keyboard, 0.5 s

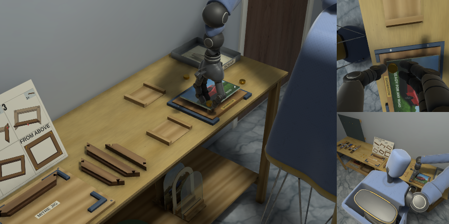R 165 1183 1825, -1 100 0, -64 0 77, 30, tips 0 -27 176, 15 26 178, -15 26 178. Base. Camera 1253, 0 56 83, 100 0 0

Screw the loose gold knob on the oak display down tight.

> e1 x10 thumb 0 5 0 index 0 -5 0 middle 0 -5 0
